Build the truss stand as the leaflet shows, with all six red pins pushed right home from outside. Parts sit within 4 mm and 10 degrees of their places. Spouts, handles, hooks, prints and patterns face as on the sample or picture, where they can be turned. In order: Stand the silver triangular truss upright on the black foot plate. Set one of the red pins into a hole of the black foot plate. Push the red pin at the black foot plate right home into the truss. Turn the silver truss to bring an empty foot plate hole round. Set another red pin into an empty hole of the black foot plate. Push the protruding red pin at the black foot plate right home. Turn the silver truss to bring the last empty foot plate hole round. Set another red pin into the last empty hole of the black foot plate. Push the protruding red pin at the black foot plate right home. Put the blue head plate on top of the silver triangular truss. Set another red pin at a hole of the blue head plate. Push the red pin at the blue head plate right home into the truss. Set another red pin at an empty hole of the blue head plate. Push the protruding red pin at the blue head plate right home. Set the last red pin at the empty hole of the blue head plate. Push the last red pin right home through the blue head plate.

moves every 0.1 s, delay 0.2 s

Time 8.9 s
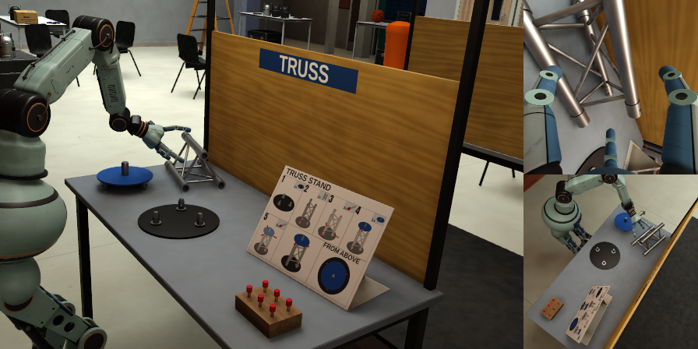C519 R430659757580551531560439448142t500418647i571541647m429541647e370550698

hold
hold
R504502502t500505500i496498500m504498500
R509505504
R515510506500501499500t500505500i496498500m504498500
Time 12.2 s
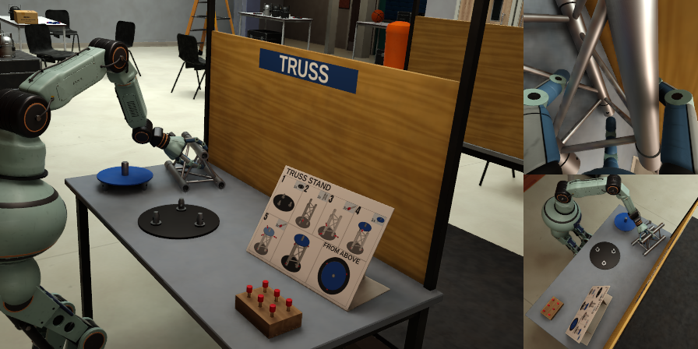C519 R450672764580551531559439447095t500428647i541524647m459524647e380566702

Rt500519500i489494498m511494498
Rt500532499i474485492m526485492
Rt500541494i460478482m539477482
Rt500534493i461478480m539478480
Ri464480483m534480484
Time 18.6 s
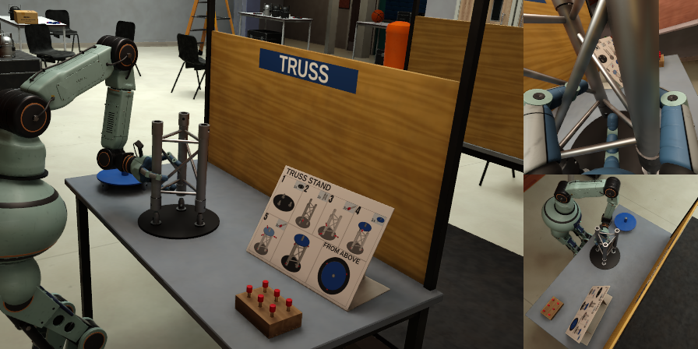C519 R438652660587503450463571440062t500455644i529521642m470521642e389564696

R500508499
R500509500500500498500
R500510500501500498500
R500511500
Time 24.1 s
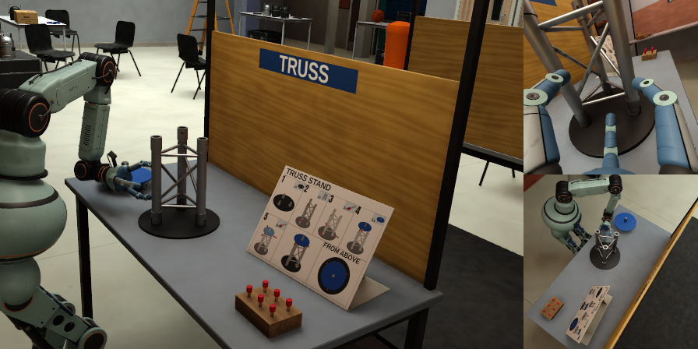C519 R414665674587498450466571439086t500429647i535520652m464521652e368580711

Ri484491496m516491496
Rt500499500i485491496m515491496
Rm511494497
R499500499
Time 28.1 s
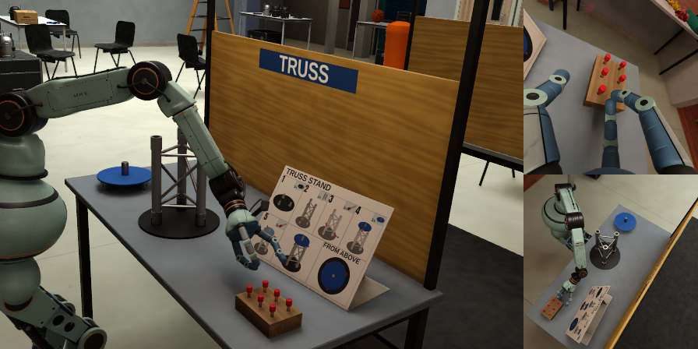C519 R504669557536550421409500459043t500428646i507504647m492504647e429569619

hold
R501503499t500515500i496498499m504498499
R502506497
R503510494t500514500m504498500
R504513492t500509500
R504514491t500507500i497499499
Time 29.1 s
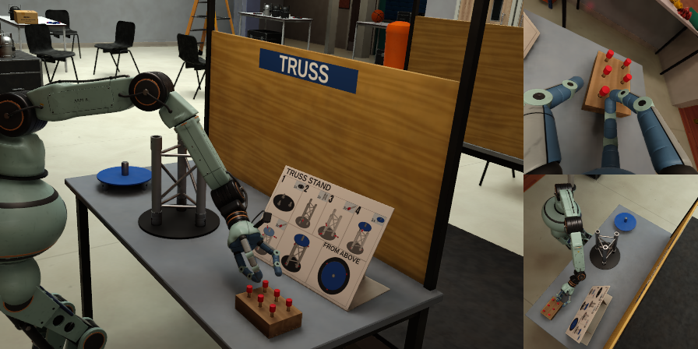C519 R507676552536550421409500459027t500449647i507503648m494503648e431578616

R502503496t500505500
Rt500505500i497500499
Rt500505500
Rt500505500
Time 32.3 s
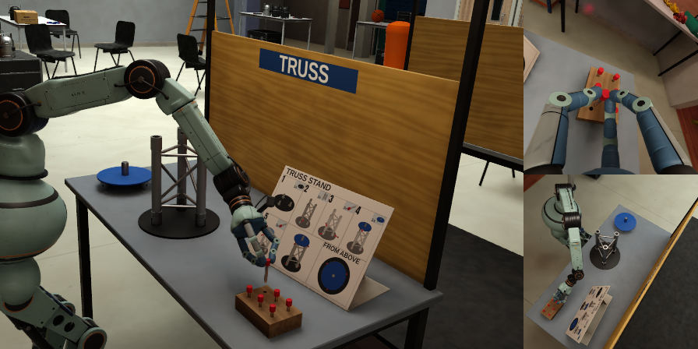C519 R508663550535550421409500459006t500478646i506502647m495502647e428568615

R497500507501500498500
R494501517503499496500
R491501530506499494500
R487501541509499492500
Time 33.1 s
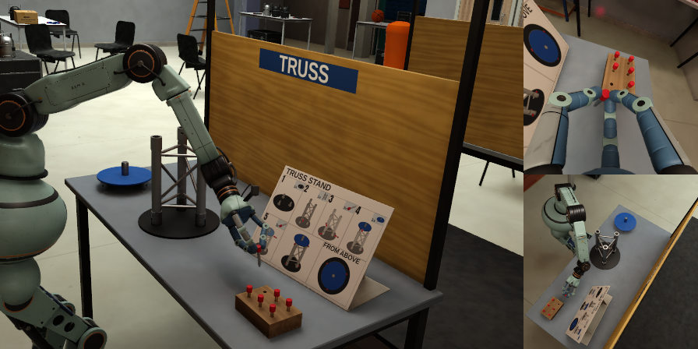C519 R500664575547555431412523459006t500478646i506502647m495502647e424557627

R488502534508499494500
R493501521505499496500
R497500509
R499500502
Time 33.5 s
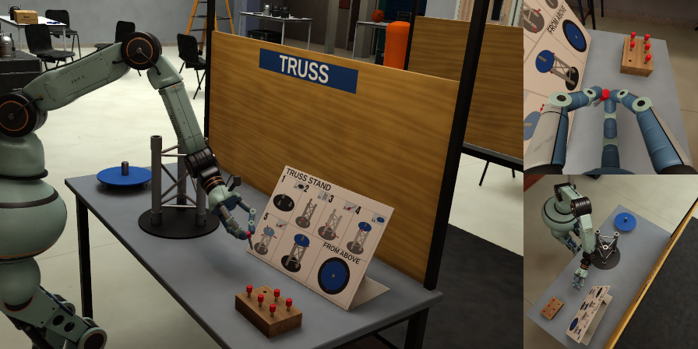C519 R495665590554558438416536461006t500478646i506502647m495502647e421552634

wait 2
R500500500
hold
B497497500
B493491500
B488485500
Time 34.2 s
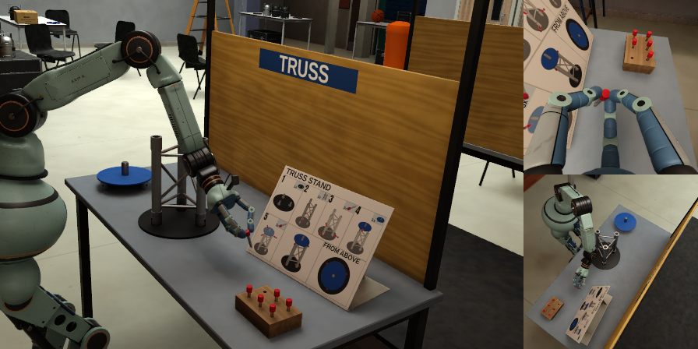C519 R495665591554558439416538461006t500478646i506502647m495502647e421551634

B484479500
B479474500
B476471500
B474467500
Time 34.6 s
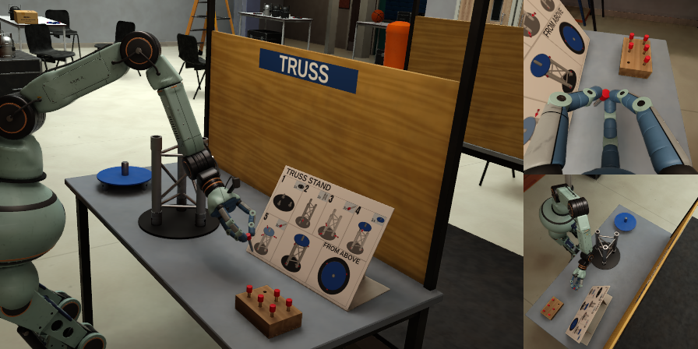C519 R496665584554558439416538461006t500478646i506502647m495502647e422552627

B473465500
B472465500
B472466500
B473467500
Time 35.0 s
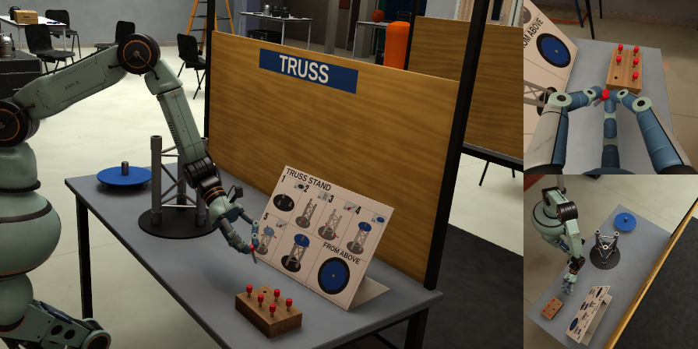C519 R499665564554558439416538461006t500478646i506502647m495502647e425552605

B476470500
B479473500
B483477500
B487483500
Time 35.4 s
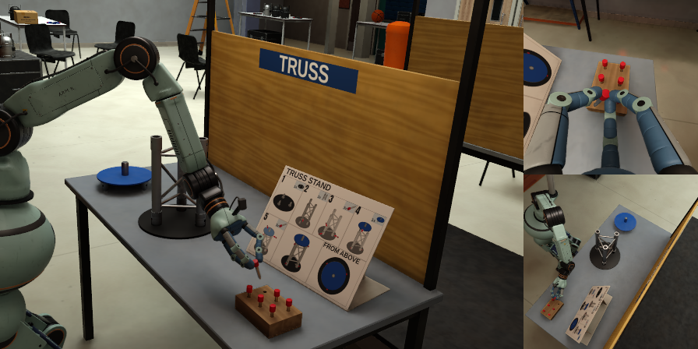C519 R501665548554558439416538461006t500478646i506502647m495502647e427552591

B491489500
B496495500
hold
hold
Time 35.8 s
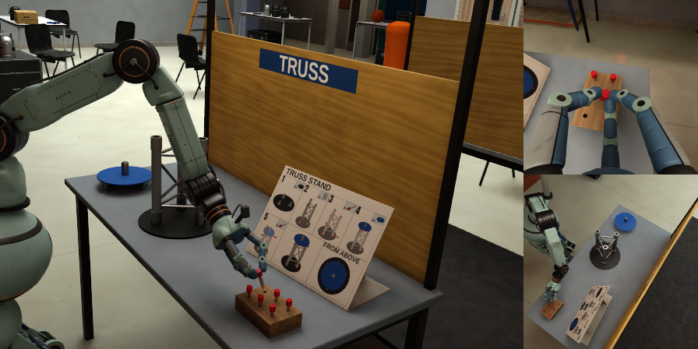C519 R502665537554558439416538461006t500478646i506502647m495502647e428551581

hold
hold
R496500506502501499500
R492501515504502497500
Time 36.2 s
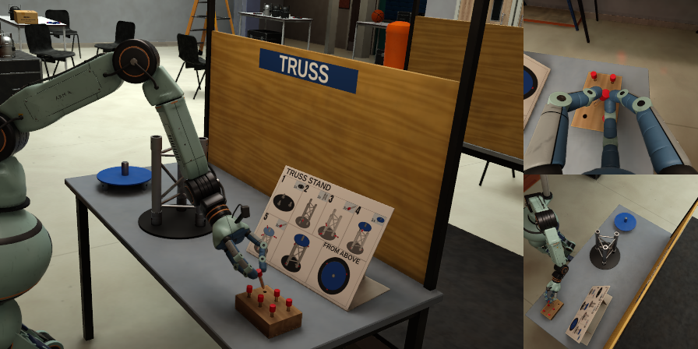C519 R502665538554558439416538461006t500478646i506502647m495502647e428552581

R483503526507503495500
R475505534509505494500
R466508540512507493500
R458510543514508492500
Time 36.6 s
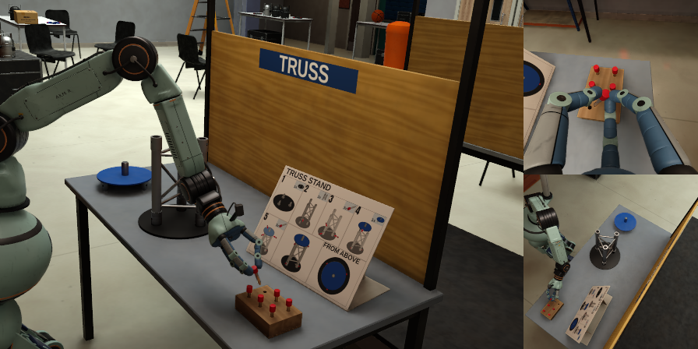C519 R497666546555559442417545467006t500478646i506502647m495502647e426549587

R453511542514508492500
R450512541515508493500
R451512539515508494500
R450512540515508495500
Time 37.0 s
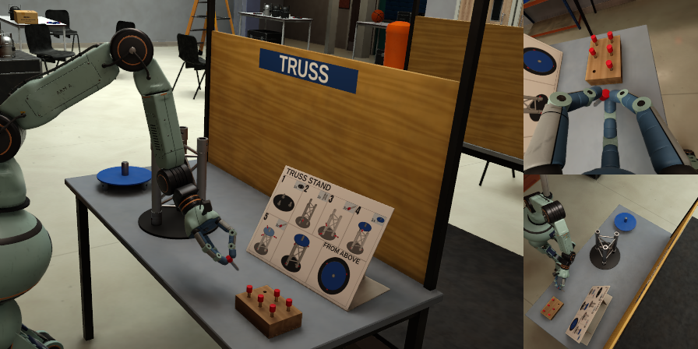C519 R479670565556564447421560487006t500478646i506502647m495502647e420546599

R449512539515508495500
R449511538515508495500
R449511538515508495500
R449511537516507495500
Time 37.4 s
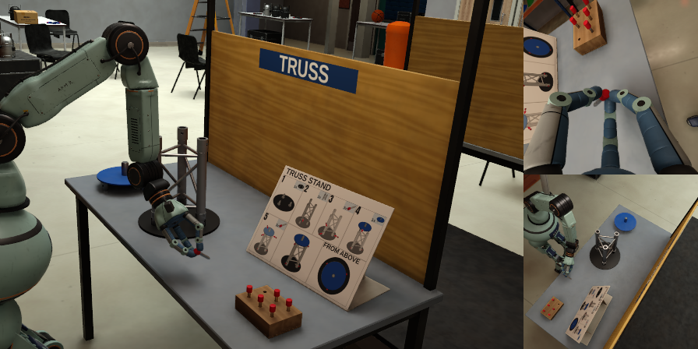C519 R457675582557569455427567511006t500478646i506502647m495502647e412545613

R447510538517507496500
R447509538517507496500
R447508539517508497500
R447507539518508497500
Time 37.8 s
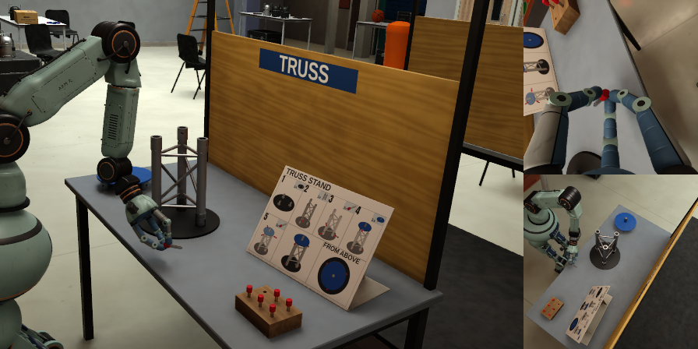C519 R435679599558574466435568534006t500478646i506502647m495502647e401547628

R448506539519507498500
R449505540520507499500
R454504543521507501500
R462504545521506502500
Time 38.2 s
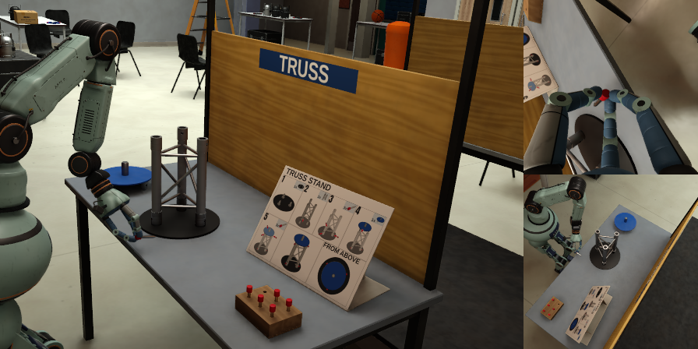C519 R412682616560578479444559558006t500478646i506502647m495502647e382547641

R476504543518505502500
R488505540514504502500
R502504532509503502500
R510502522505502502500
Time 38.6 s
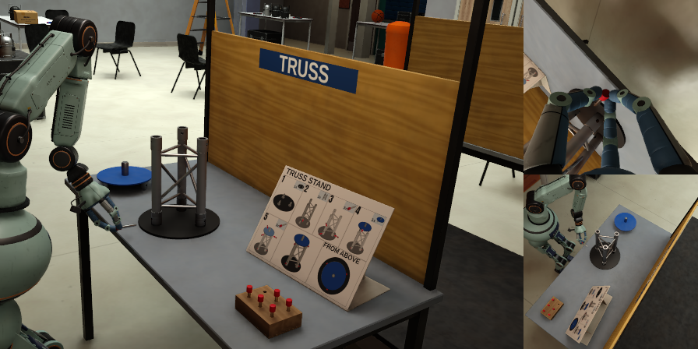C519 R399684635558581496450540577006t500478646i506502647m495502647e370547645

R511500513
R508500507
R504500503501499500500
hold
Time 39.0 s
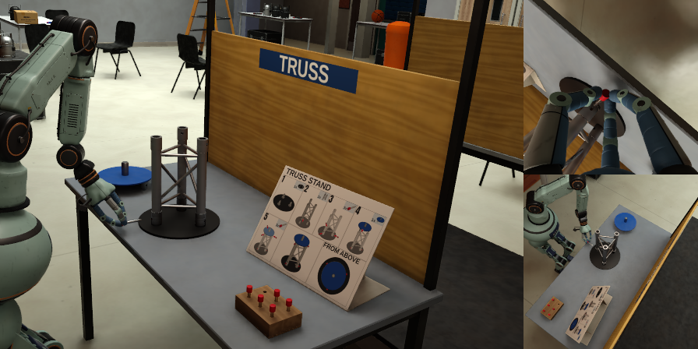C519 R402685644556583500451534581006t500478646i506502647m495502647e372546644

hold
hold
hold
R502501501
R504501502
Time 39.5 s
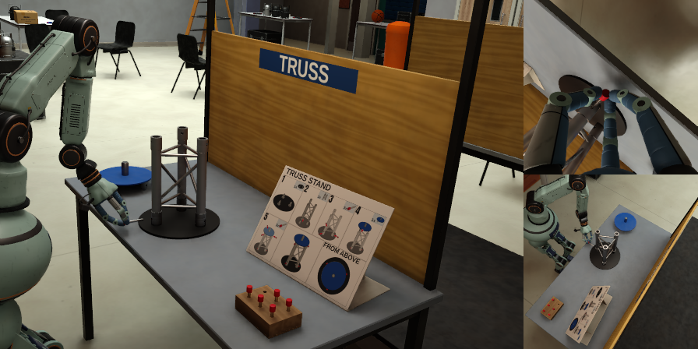C519 R403685644556583501450533580006t500478646i506502647m495502647e373546644

R507502504499500499500
R509502506
R510502506
R510501505500499500500
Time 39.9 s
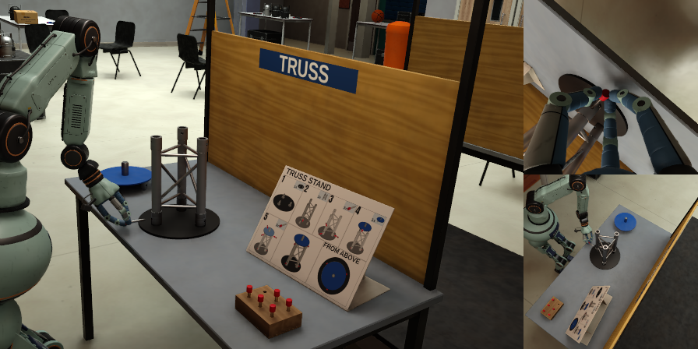C519 R404685645557582501451534580006t500478646i506502647m495502647e374547644

R508501505
R507501505
R506500504
R506500504
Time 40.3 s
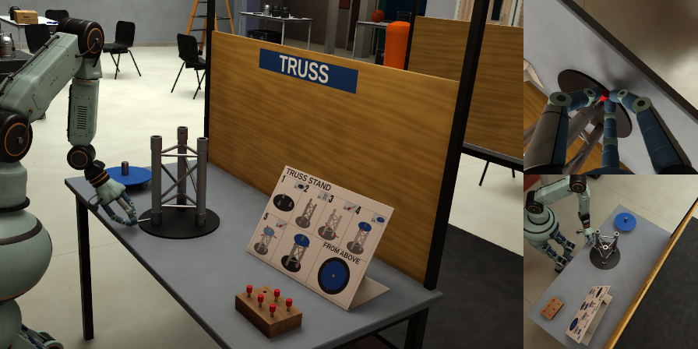C519 R409686648557582501450534580006t500478646i506502647m495502647e377548644

R506500504
R507499505
R508500506
hold
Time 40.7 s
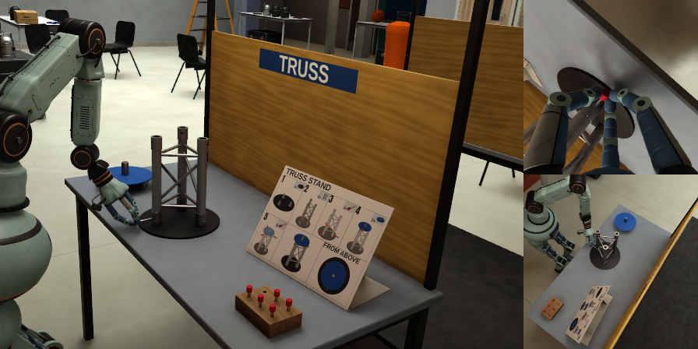C519 R411686649557582500450534580006t500478646i507501647m496501647e378548643

hold
hold
R502500502
hold
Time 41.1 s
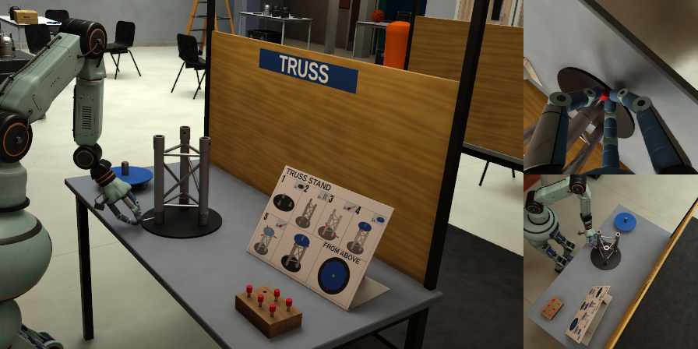C519 R412686650557582500450534580006t500477646i507501647m496501647e379548643

hold
R501500500
R499500499
R498500499
R497500498
R497500498
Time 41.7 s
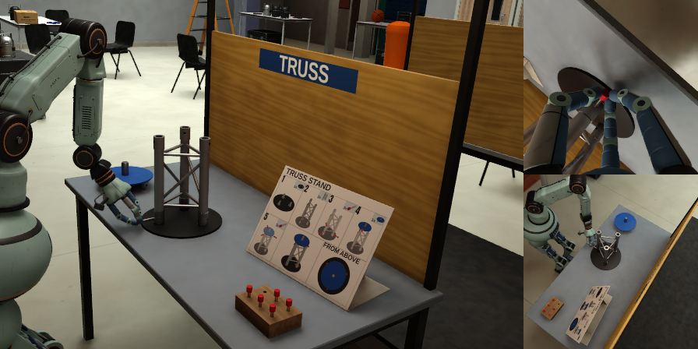C519 R412686650557582501450534580006t500477646i506501647m496501647e379548643

hold
hold
Rt500490501i503504500m496503500
Rt500486503
Rt500486503m496503500
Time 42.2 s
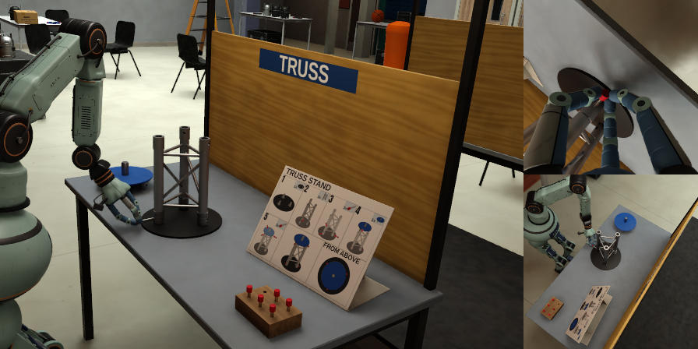C519 R411686650557582501450534580006t500477646i506502647m495501647e378548643

Rt500486502i501502500m498502500
Rt500486501
Rt500486501
Rt500486500
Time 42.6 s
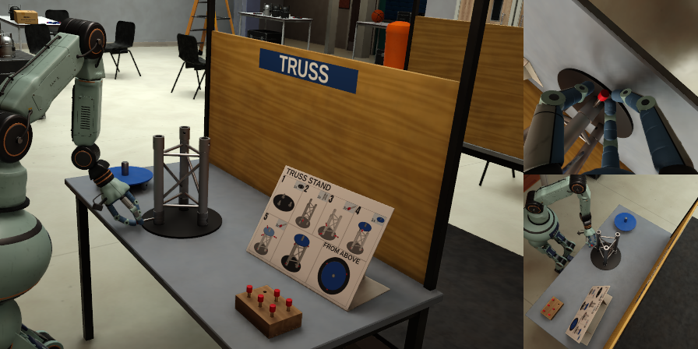C519 R411686649557582501450534580022t500462649i509505647m491504647e378548643

Rt500486499
Rt500486499
Rt500486498
Rt500486497
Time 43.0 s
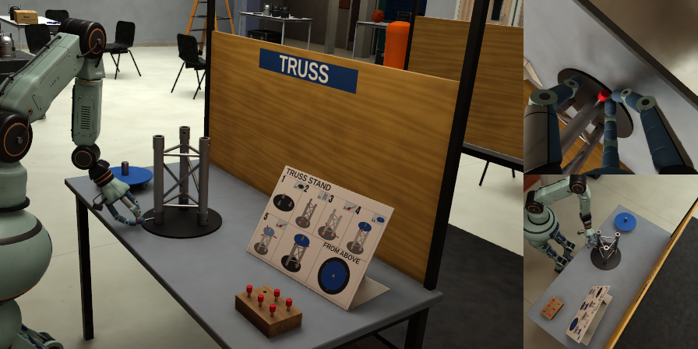C519 R411686649557582501450534580036t500442649i508505647m491505647e378548643

Rt500486497
Rt500486496
R498500499t500486495
R495499499t500486494
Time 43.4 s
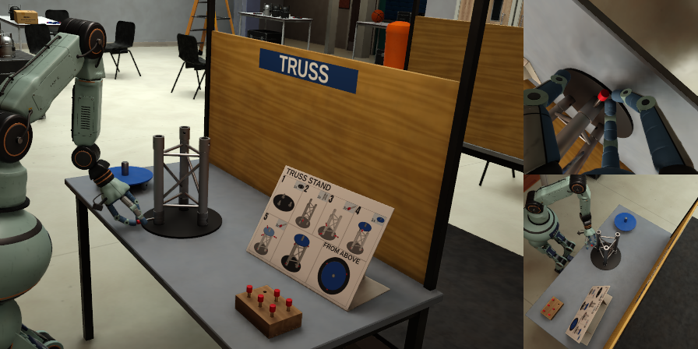C519 R411686649557582501450534580046t500427646i508505647m491505647e378548643

R490497498t500487494
R485495496499500500500t500491496
R480492495496499500500t500493497
R476490496493497500500t500495498
